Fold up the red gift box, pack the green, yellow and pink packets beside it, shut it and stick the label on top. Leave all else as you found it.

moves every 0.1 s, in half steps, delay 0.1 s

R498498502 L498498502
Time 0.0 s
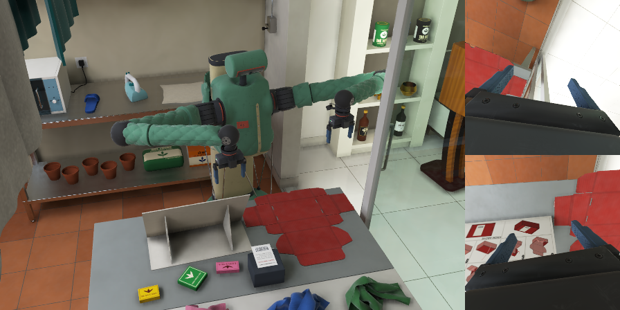C533 R490787638500600500593500538110e372750680 L622788717500600500593500538110e695753818

R498496502 L498496502
R498490502e507494494 L500490502e500494492
R500482502e509486494 L500484502e500488492
R500476502e509480494 L498476502e500480492
R498472502e507476494 L498472502e500474490
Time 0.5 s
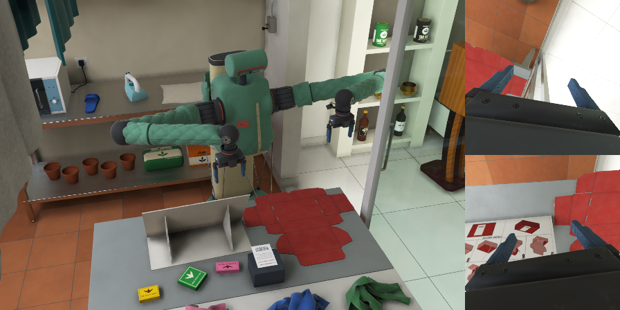C533 R490785638500600500593500538110e372747680 L622786717500600500593500538110e695750818

R498464502e507468494 L498464500e500466490
R498458502e509462494 L498458502e500462492
R500452502e509460494 L498452502e500460492
R500446502e509458494 L500446502e498458490
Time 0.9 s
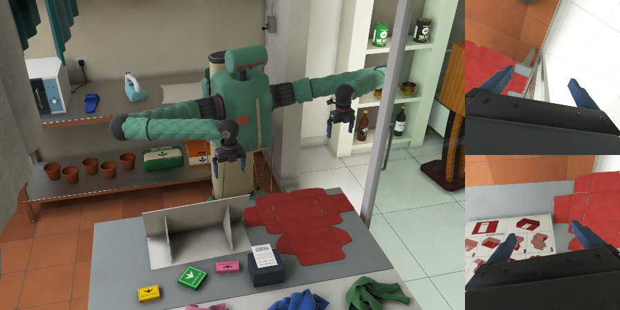C533 R490777638500600500593500538110e372739680 L622778718500600500593500538110e695742818

R500452502e509462494 L500452502e500462490
R498456502e509462492 L500456502e500462490
R498456502e507460493 L498456502e500458490
R498452502e507454494 L498452502e500454492
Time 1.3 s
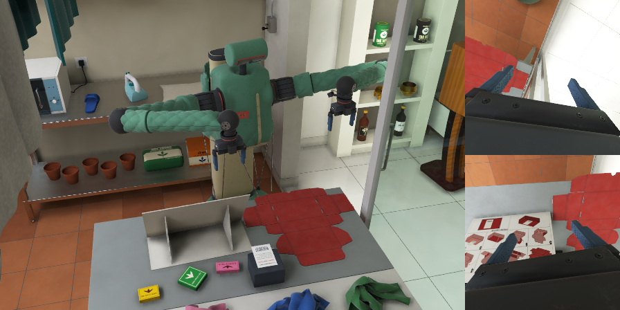C533 R490767638500600500593500538110e373731680 L622768717500600500593500538110e695734818

R498452502e509454494 L498452502e498454492
R500456502e509458494 L500456502e500460492
R500458502e509462492 L500458502e500462490
R500454502e509458492 L500454502e500458490
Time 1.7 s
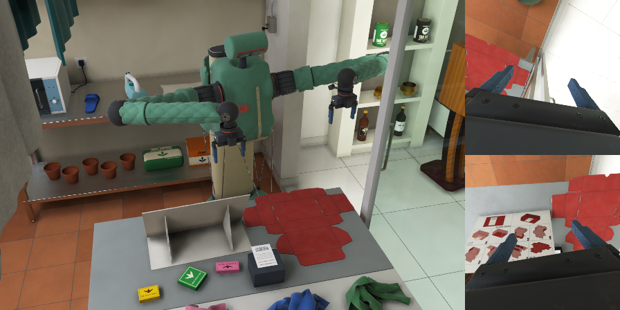C533 R490758638500600500593500538110e373721680 L622759717500600500593500538110e695725818

R498452502e507454494 L498452502e500454490
R498452502e507454494 L498452502e498454490
R498454502e509458494 L498454502e498458490
R498456502e509462492 L498456502e500462490
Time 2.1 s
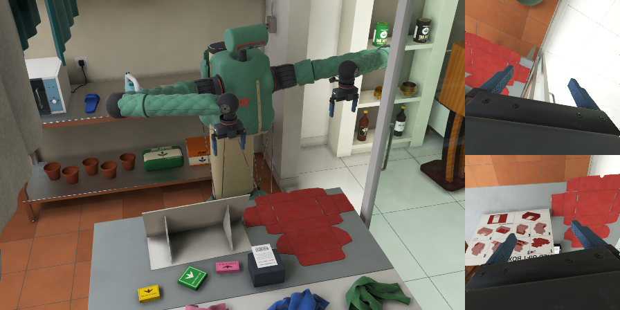C533 R490749638500600500593500538110e372712680 L622749717500600500593500538110e695715818

R498458502e509462492 L498458502e500460490
R500454502e509458492 L500454502e500456490
R500454502e509456492 L498454502e500458490
R498452502e509454494 L498452502e500456490
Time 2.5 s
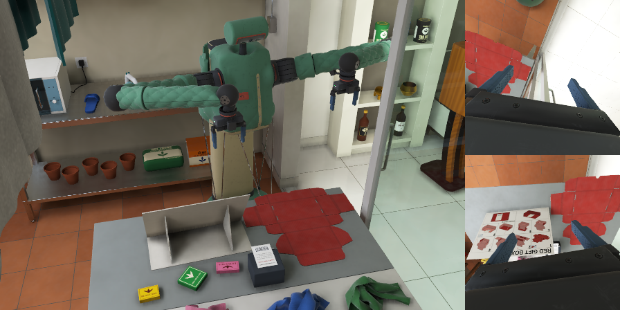C533 R490740638500600500593500538110e372703680 L622740717500600500593500538110e695706818

R498450502e509456494 L498452502e498456490
R498454502e509460492 L498456502e498460490
R498460502e509462492 L498458502e500462490
R498456502e509460492 L500454502e500458490
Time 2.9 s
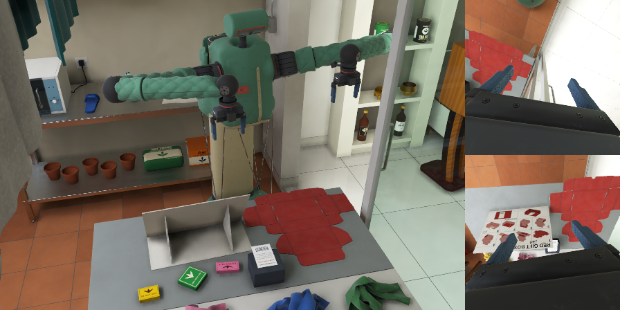C533 R490731638500600500593500538110e372694680 L622731717500600500593500538110e695697818

R500454502e509456492 L500454502e500456490
R501454504e509456492 L498454502e500456490
R499452504e509456494 L498454502e500456490
R498452502e509456494 L498452502e498456490
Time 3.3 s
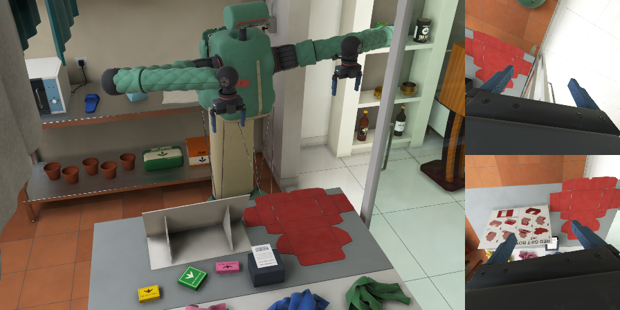C533 R490721638500600500593500538110e372684680 L622722717500600500593500538110e695687818

R498454502e511460492 L498454502e500460490
R498456502e511460492 L498456502e500460490
R498456502e511458492 L500456502e500460490
R500454502e511456492 L500456502e500458490
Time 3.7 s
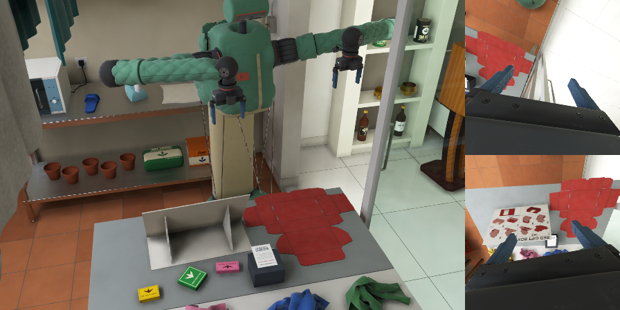C533 R490712638500600500593500538110e372675680 L622713717500600500593500538110e695678818

R500456502e511458492 L499456504e500458490
R498454502e511456492 L499452504e500456490
R499452504e509456492 L498452502e500456490
R499448504e511454492 L498450502e500454488
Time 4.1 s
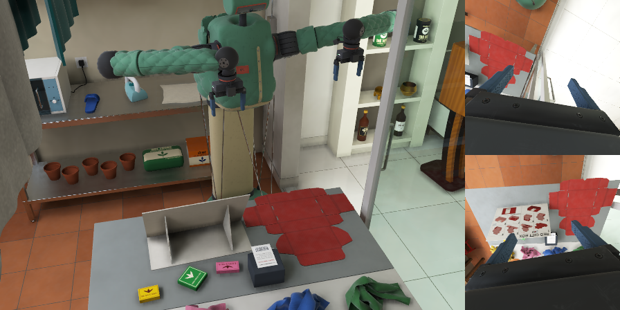C533 R490703638500600500593500538110e372666680 L622704717500600500593500538110e695669818

R498450502e511454492 L498450502e500454488
R498454502e511456492 L498454502e500456490
R498456502e511456492 L498456502e500456490
R498462502e509458492 L498462502e500458490
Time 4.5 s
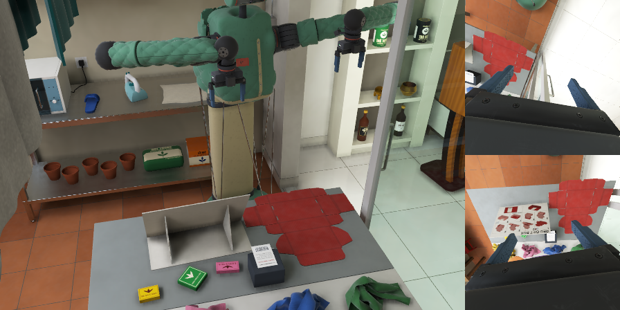C533 R490693638500600500593500538110e372656680 L622694717500600500593500538110e695659818

R498468502e509464492 L498466502e500464490
R500474502e511474492 L499474504e500474490
R498482502e511486492 L499482504e500486490
R498486502e511492492 Le498492488
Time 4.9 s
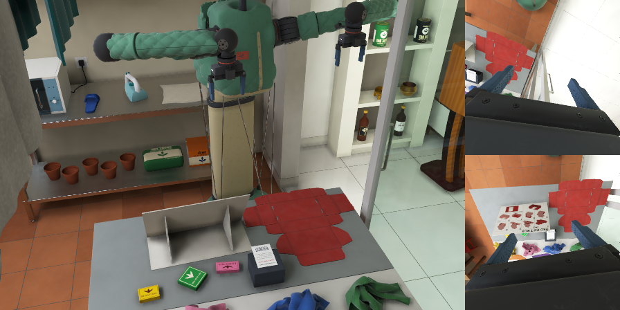C533 R490688638500600500593500538110e372650680 L622688717500600500593500538110e695653818

hold
hold
hold
R501496504
B500495497
